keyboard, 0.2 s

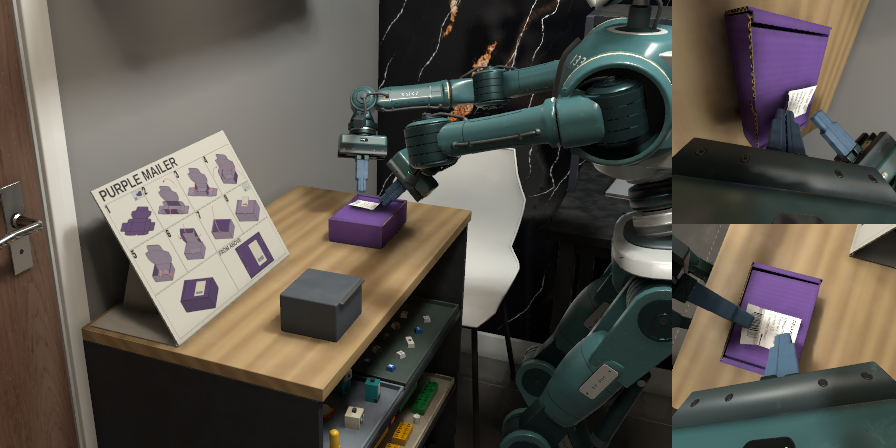R 55 614 1762, -3 85 -53, -99 -9 -8, 0. L 111 629 1718, -57 74 36, -61 -67 41, 0. Base. Camera 1489, 0 37 93, 100 1 0

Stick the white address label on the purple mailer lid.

R> f15 s9 L> f1 x1
